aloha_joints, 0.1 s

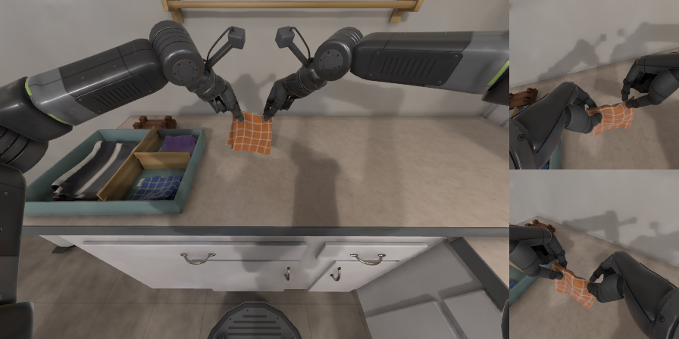R joints 127 31 -115 90 108 -42 59, 556 -35 207, -6 48 -87, 99 12 0, 0, tips 15 40 123, 16 56 124, 7 46 62, -11 43 56, -22 42 51. L joints 108 34 -83 97 75 -71 83, 545 44 207, 5 -44 -90, -99 -12 0, 0, tips 18 -40 123, 17 -56 124, 7 -45 62, -10 -43 56, -22 -42 51. Torso joints 306. Base. Head 0 42. Camera 92 0 435, 72 0 -69, 0 -100 0
[1.879, 0.589, -1.448, 1.694, 1.316, -1.241, 1.456, 0.00, 0.018, -0.040, 0.123, 0.017, -0.056, 0.124, 0.007, -0.045, 0.062, -0.010, -0.043, 0.056, -0.022, -0.042, 0.051, 2.219, 0.547, -1.999, 1.565, 1.886, -0.732, 1.031, 0.00, 0.015, 0.040, 0.123, 0.016, 0.056, 0.124, 0.007, 0.046, 0.062, -0.011, 0.043, 0.056, -0.022, 0.042, 0.051, 0.306, 0.000, 0.000, 0.000, 0.001, 0.733]

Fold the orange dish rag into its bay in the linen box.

[1.851, 0.599, -1.419, 1.588, 1.391, -1.191, 1.252, 0.00, 0.018, -0.055, 0.116, 0.019, -0.040, 0.117, 0.006, -0.045, 0.063, -0.011, -0.043, 0.056, -0.022, -0.042, 0.051, 2.247, 0.477, -2.037, 1.531, 1.837, -0.732, 1.176, 0.00, 0.016, 0.046, 0.121, 0.017, 0.050, 0.122, 0.007, 0.045, 0.063, -0.011, 0.043, 0.056, -0.022, 0.042, 0.051, 0.306, 0.000, 0.000, 0.000, 0.001, 0.733]
